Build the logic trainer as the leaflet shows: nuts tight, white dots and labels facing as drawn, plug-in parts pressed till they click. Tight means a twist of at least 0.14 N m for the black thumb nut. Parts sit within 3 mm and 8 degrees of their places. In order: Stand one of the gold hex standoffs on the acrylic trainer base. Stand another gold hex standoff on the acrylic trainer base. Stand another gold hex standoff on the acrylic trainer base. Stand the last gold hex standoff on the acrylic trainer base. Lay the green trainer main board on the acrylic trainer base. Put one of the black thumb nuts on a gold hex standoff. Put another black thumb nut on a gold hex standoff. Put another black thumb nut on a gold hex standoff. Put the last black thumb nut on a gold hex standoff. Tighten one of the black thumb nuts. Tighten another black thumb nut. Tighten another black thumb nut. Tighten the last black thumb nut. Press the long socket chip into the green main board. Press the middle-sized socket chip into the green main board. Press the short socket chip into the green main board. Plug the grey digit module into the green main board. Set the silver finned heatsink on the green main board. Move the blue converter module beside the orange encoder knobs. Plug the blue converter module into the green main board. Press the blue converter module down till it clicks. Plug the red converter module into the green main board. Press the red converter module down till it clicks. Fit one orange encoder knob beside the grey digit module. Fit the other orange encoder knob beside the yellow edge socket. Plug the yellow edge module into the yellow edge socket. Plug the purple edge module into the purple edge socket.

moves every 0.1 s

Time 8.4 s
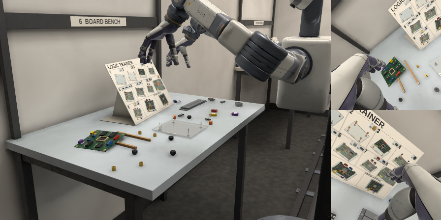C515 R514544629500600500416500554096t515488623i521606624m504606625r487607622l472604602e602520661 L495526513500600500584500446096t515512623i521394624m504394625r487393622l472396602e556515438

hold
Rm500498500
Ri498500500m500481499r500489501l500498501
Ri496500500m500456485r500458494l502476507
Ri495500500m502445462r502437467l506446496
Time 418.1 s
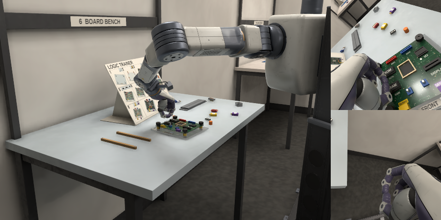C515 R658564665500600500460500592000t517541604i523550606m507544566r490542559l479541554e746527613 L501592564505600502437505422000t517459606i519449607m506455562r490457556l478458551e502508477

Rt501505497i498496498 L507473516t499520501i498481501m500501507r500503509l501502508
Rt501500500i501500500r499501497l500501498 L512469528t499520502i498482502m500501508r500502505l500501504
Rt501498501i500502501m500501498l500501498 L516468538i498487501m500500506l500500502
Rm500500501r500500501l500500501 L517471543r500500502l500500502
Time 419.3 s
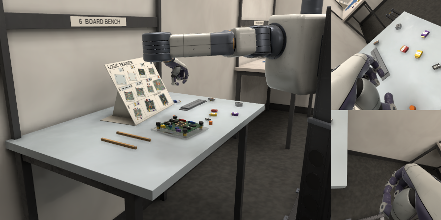C515 R658564665500600500460500592000t517540604i520552606m507544563r490543556l478541551e746527613 L516564603505600502437505422022t517479607i517427608m506456574r490460566l478461560e492513504

Rt500498501i500502501m500500502r500500502l501500501
Rt500502499i500498499m500500504r500499503l501499503
Rt501508496i501492495
Rt502514492i502487491m500500501l500500501
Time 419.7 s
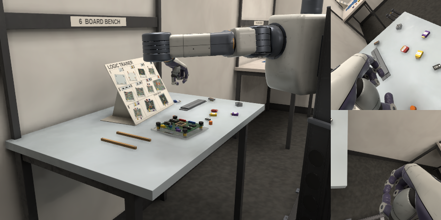C515 R658564664500600500460500592000t517541604i522551606m507544566r490542559l479541553e746527613 L516564603505600502437505422022t517479607i517427608m506456574r490460566l478461560e492513503

Rt502510495i500491495m500500497r500501497l500501498 B500500501
Rt501505497i498497498r500501497 B500500508
Rt501499500i500501500 B500500522
Rt501498501i500502501m500501499l500500499 B500500539
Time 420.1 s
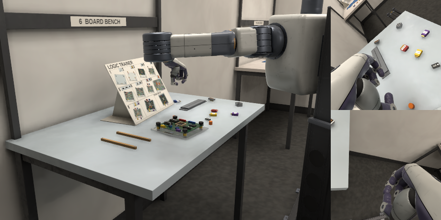C515 R655564665500600500458500591000t516541604i520551606m507544563r490543556l478542551e744527616 L514564600504600503439505421022t517479607i517427608m506456574r490460566l478461560e493513499

Rt501498501i500502501m500500501r500500501l500499501 B500500553
Rm500500503r500499502l501499502 B500500563
Rt501505497i501495497m500499504r500499503l501499503 B500500569
Rt502511494i502489493m500500502l501500501 B500500571
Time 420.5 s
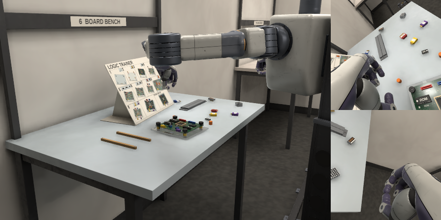C515 R629564667500600500442500582000t517540604i520552607m507544566r490542558l479541553e726527635 L503564577504600503455505411022t517479607i517427608m506456574r490460566l478461560e499513474

Rt502513493i502488492m500500499r500500499l500500499 B500500568
Rt502508496i502493496m500500497r500501497l500501498 B500500563
Rt501503499i501497499m500500497 B500500553
Rt501498501i501501501m500500497r499501498l500501498 B500500540
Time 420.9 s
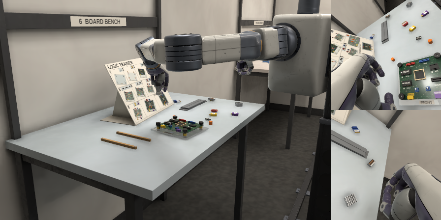C515 R603564663500600500428500569000t517541604i519551606m507544564r490543557l478541552e704527650 L495564551503600504472505404022t517479607i517427608m506456574r490460566l478461560e511513450

Ri501502501m500501499r499500500l500500499 B500500525
Rt500498500m500500502r500499502l500499501
Rt500500499i500500499m500500504r500499503l501499503
Rt501507497i501493496m500499504r500499503l501499503
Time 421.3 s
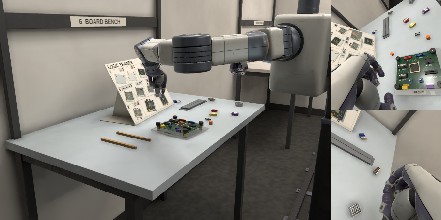C515 R597564662500600500425500566000t517539604i520553607m507544565r490542558l478541552e698527653 L495564545503600504476505403022t517479607i517427608m506456574r490460566l478461560e515513445

Rt502512493i502488492m500500501r500500501l501500501
Rt502512493m500500498r500501498l500501499 L500500500
Rt502507496i500494496m500500497l500501498
Rt501502499i501498499m500500497r500501497l500501498
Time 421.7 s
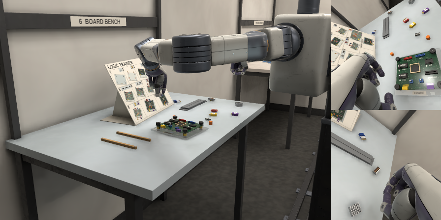C515 R597564662500600500425500566000t517541604i520551606m507544564r490543558l478541552e698527653 L495564546503600504476505403022t517479607i517427608m506456574r490460566l478461560e515513445

Rt501498501i500502501m500500497l500501498
Rt500498501m500501500r500500499l501500500
Rm500500503r500499502l501499502
Rt501503498i501497498m500500505r500499503l501498503
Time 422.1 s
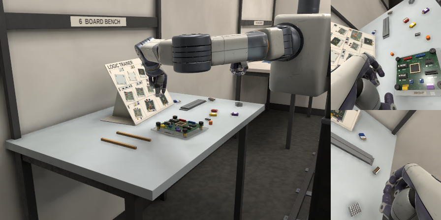C515 R597564662500600500425500566000t517539605i520553607m507545564r490542557l479541552e698527653 L495564546503600504476505403022t517479607i517427608m506456574r490460566l478461560e515513445

Rt502509495i502491495m500499503l500499502 L506502504
Rt502513492i502488492m499500500r499500500l500501500 L514505511500498500500
Rt501509495i502491495m500500497r500501497l500501498 L524509519500494500500
Rt501504498i502496498 L532513525499488500500
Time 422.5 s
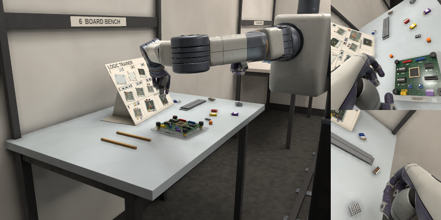C515 R597564662500600500425500566000t517541604i519551606m506544565r490542558l478541553e698527653 L500566550503600504480505402022t517479607i517427608m506456574r490460566l478461560e514514446

Rt500499500i501500500m500500497l500501498 L538515529499484501500
Rt500498501i500502501m500501498 L540515531500482501500
Rm500500501r500500501l501500501 L539514530500481501500
Ri499500500m500500504r500499503l501499503 L537514528500480500500
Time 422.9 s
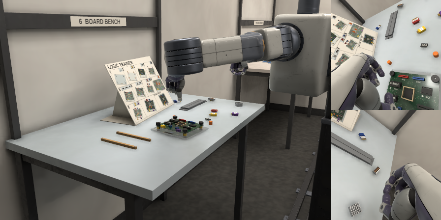C515 R597564662500600500425500566000t517539605i520553607m507545563r490543556l478542551e698527653 L515572562501600503503503400022t517479607i517427608m506456574r490460566l478461560e509517454

Rt501507497i501494496m500499504l501498503 L536514528500480500500
Rt502513493i502488492m500500502l500499501 L535514528500480501500e484518546
Rt502513492m500500498r499501498l500500499 L535513528500480501500e486522554
Rt501507496i500494496l500501498 L536513528500480501500e489525561
